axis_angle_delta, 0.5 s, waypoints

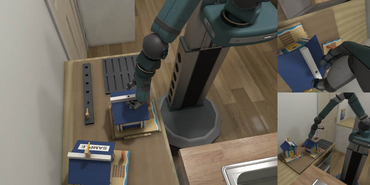R 289 -488 1081, -41 -48 -77, 87 3 -49, 37, tips 16 21 124, 22 74 126, 4 72 125. Base. Camera 716 -542 1741, -54 11 -83, 19 98 1

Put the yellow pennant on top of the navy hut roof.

position: 0.0 0.0 1.8; rotation: -0.60 -0.66 -0.44 0.9; gripper: 3.6; thumb: -0.1 0.0 0.1; index: 0.0 -0.2 0.0; middle: 0.0 0.0 0.0
base: 0.0 0.0 0.0
